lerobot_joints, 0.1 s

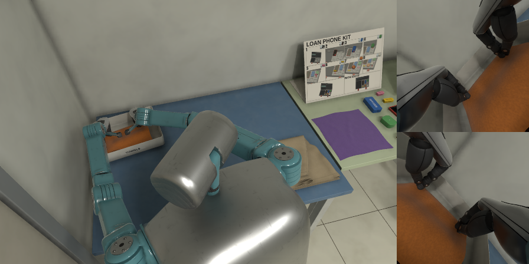R joints 90 -6 -81 38 32 -57 60, 752 -7 847, 20 -4 -98, 98 -4 20, 0, tips 12 45 124, 21 47 125, 4 49 127. L joints 73 2 -20 46 22 -55 -6, 777 131 846, 20 -4 -98, -93 32 -20, 0, tips 10 -47 122, 19 -44 123, 4 -54 126. Torso joints 204. Base. Camera -181 181 1781, 59 -32 -75, -53 -85 -6
{"right_j1.pos": 90.3, "right_j2.pos": -5.9, "right_j3.pos": -80.9, "right_j4.pos": 38.3, "right_j5.pos": 32.3, "right_j6.pos": -57.3, "right_j7.pos": 59.9, "right_grip.pos": 0, "right_thumb_x.pos": 12.4, "right_thumb_y.pos": 44.5, "right_thumb_z.pos": 123.7, "right_index_x.pos": 21.3, "right_index_y.pos": 47.3, "right_index_z.pos": 124.7, "right_middle_x.pos": 3.8, "right_middle_y.pos": 48.8, "right_middle_z.pos": 126.7, "left_j1.pos": 73.1, "left_j2.pos": 2.0, "left_j3.pos": -20.4, "left_j4.pos": 46.3, "left_j5.pos": 22.5, "left_j6.pos": -55.4, "left_j7.pos": -6.3, "left_grip.pos": 0, "left_thumb_x.pos": 9.9, "left_thumb_y.pos": -47.4, "left_thumb_z.pos": 121.8, "left_index_x.pos": 18.9, "left_index_y.pos": -43.8, "left_index_z.pos": 123.2, "left_middle_x.pos": 4.2, "left_middle_y.pos": -53.7, "left_middle_z.pos": 126.2, "t1.pos": 204.1, "forward.pos": 0.0, "left.pos": 0.0, "turn_left.pos": 0.0}

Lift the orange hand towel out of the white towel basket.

{"right_j1.pos": 91.6, "right_j2.pos": -5.7, "right_j3.pos": -83.8, "right_j4.pos": 38.6, "right_j5.pos": 35.7, "right_j6.pos": -57.3, "right_j7.pos": 60.5, "right_grip.pos": 0, "right_thumb_x.pos": 16.9, "right_thumb_y.pos": 58.7, "right_thumb_z.pos": 118.4, "right_index_x.pos": 19.6, "right_index_y.pos": 36.8, "right_index_z.pos": 120.0, "right_middle_x.pos": 4.3, "right_middle_y.pos": 40.8, "right_middle_z.pos": 122.7, "left_j1.pos": 73.4, "left_j2.pos": 2.0, "left_j3.pos": -20.3, "left_j4.pos": 46.5, "left_j5.pos": 22.6, "left_j6.pos": -56.6, "left_j7.pos": -6.1, "left_grip.pos": 0, "left_thumb_x.pos": 16.9, "left_thumb_y.pos": -56.7, "left_thumb_z.pos": 118.6, "left_index_x.pos": 19.9, "left_index_y.pos": -36.6, "left_index_z.pos": 119.8, "left_middle_x.pos": 4.0, "left_middle_y.pos": -46.4, "left_middle_z.pos": 122.5, "t1.pos": 204.0, "forward.pos": -0.2, "left.pos": -0.1, "turn_left.pos": 0.0}
